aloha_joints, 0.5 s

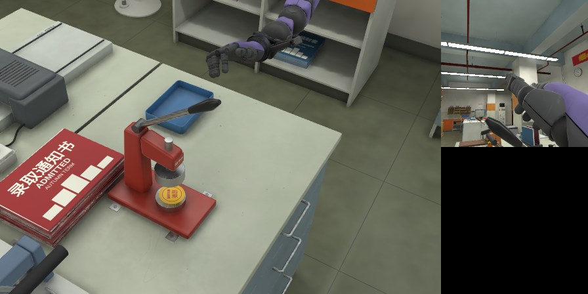R joints 84 -44 127 10 12 39, 6 -323 390, 30 -87 -40, -53 -50 68, 0, tips 64 96 80, 24 88 110, 4 93 116, -14 87 111, -33 77 96. Torso joints 492. Base. Camera 432 -1160 1083, -34 64 -69, 86 51 4
[1.474, -0.771, 2.218, 0.183, 0.218, 0.685, 0.00, 0.064, 0.096, 0.080, 0.024, 0.088, 0.110, 0.004, 0.093, 0.116, -0.014, 0.087, 0.111, -0.033, 0.077, 0.096, 0.492, 0.000, 0.000, 0.000]

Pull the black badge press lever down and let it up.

done
